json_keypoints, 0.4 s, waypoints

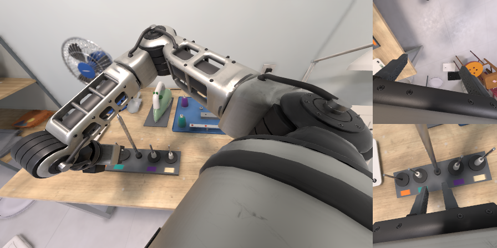R 403 -93 159, 31 -42 -85, -81 -58 -1, 29. L 400 366 396, 0 0 -100, 0 100 0, 110. Base. Head -51 45. Camera 91 -63 518, 44 -55 -71, -78 -63 0
{"right": {"points": [366.5, -42.6, 261.4, 423.4, -78.5, 159.1, 383.3, -107.3, 158.8]}, "left": {"points": [400.2, 366.5, 516.0, 400.1, 431.4, 395.9, 400.1, 301.4, 396.0]}, "base": [0.0, 0.0, 0.000], "head": [-0.889, 0.787]}

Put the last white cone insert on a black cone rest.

{"right": {"points": [330.2, -187.4, 253.5, 383.3, -219.6, 147.9, 343.0, -248.2, 147.9]}, "left": {"points": [400.1, 366.5, 516.0, 400.0, 431.4, 396.0, 400.0, 301.4, 396.0]}}
